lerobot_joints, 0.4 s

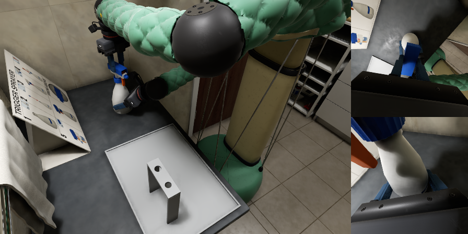R joints -7 4 -22 109 -53 -84 74, 604 -217 44, 49 -67 -56, -81 -59 -1, 82. L joints 78 8 -101 101 75 -80 22, 602 -209 223, 1 0 -100, -96 -29 0, 30. Torso joints 901. Camera 851 545 693, -42 -59 -69, -83 55 4
{"right_j1.pos": -7.4, "right_j2.pos": 3.9, "right_j3.pos": -21.8, "right_j4.pos": 108.8, "right_j5.pos": -53.1, "right_j6.pos": -84.2, "right_j7.pos": 74.0, "right_grip.pos": 75, "left_j1.pos": 78.2, "left_j2.pos": 8.3, "left_j3.pos": -101.2, "left_j4.pos": 100.6, "left_j5.pos": 75.2, "left_j6.pos": -79.5, "left_j7.pos": 21.6, "left_grip.pos": 27, "t1.pos": 900.8}

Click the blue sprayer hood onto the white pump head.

{"right_j1.pos": -7.3, "right_j2.pos": 3.9, "right_j3.pos": -21.8, "right_j4.pos": 108.7, "right_j5.pos": -53.0, "right_j6.pos": -84.3, "right_j7.pos": 73.7, "right_grip.pos": 66, "left_j1.pos": 77.7, "left_j2.pos": 8.2, "left_j3.pos": -101.5, "left_j4.pos": 100.3, "left_j5.pos": 74.6, "left_j6.pos": -79.2, "left_j7.pos": 21.6, "left_grip.pos": 0, "t1.pos": 900.6}
